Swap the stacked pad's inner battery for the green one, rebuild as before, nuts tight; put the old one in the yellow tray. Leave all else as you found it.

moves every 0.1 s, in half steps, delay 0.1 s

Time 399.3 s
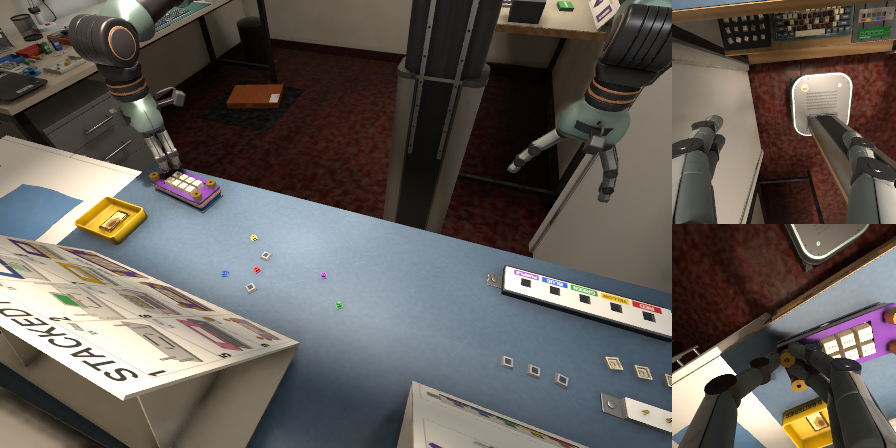C548 R407606391500600500557500418006t500488645i512512647m488511647e439528461 L596602368500600501412499548126t500575645i512426647m488426647e633530436

R506498501498606500500t500515493i500489495m500489495
R506498499500608498500
R506498499500606498500
R506498497500608500500
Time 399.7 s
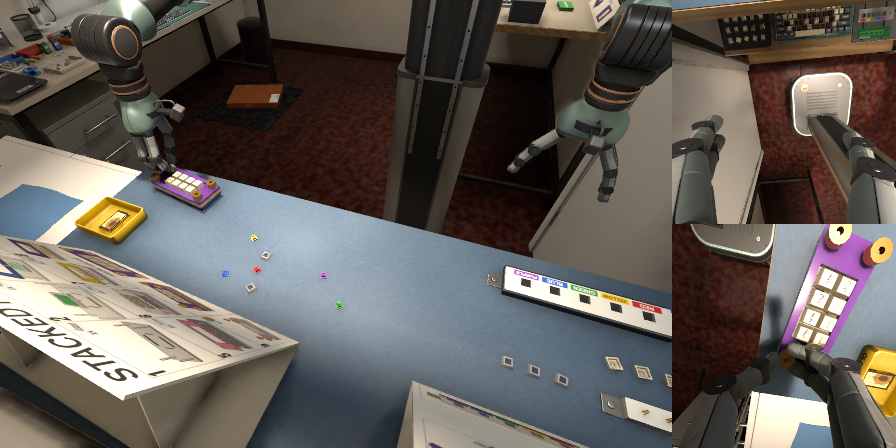C548 R407606391500600500478500402006t500488645i512512647m488511646e439528462 L596602368500600501412499548126t500575645i512426647m488426647e633530436

R506496497500608500500
R506496497500608500500
R503498495500608500500
R503498495500606500500
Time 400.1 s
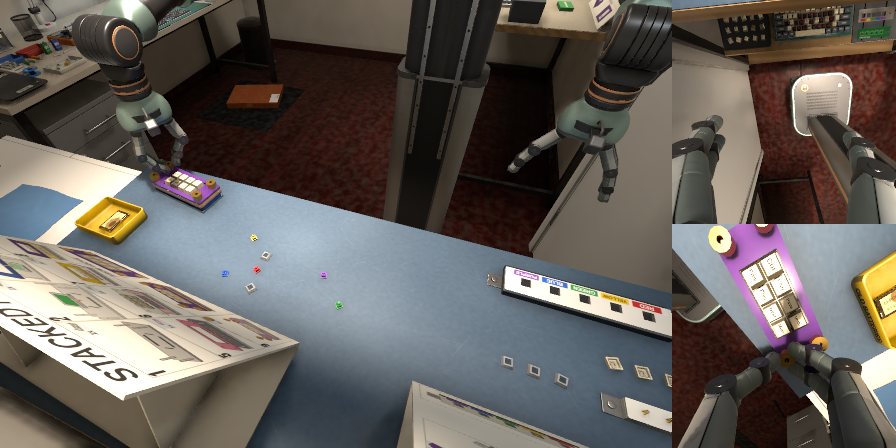C548 R408606391500600500414500449006t500488645i512512646m488511646e439529462 L596602368500600501412499548126t500575645i512426647m488426647e633530436

R503496495500606500500
R501496494500610500500
R501498494498608500500
R501498496498606500500
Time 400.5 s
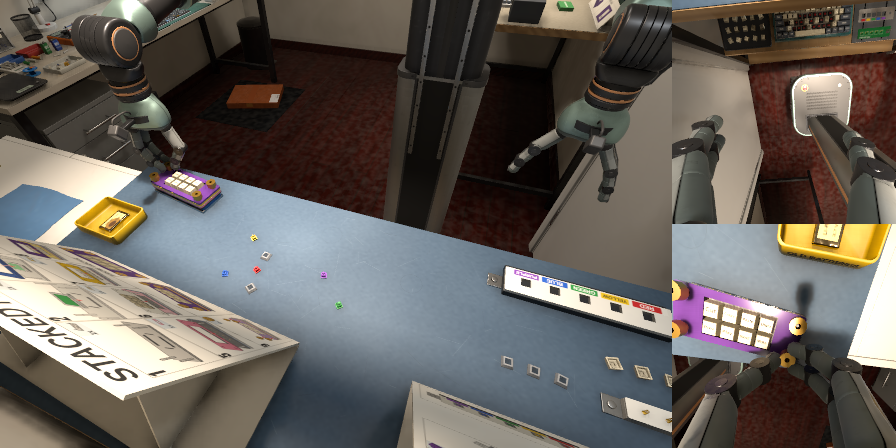C548 R408606390500600500404500528006t500489645i512512646m488511646e439529461 L596602368500600501412499548126t500575645i512426647m488426647e633530436

R502496498500608500500
R500498498500608500500
R500498498500608500500
R500496500500602500500
